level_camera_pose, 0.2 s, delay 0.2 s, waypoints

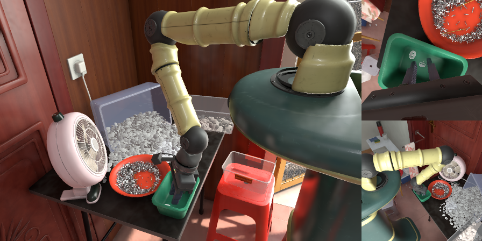R -37 612 571, -28 96 2, -20 -7 98, 26. Camera 640, -1 51 86, 100 3 0
R491653393472596502480493598026

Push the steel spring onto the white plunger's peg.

R491653392482598491434495575026
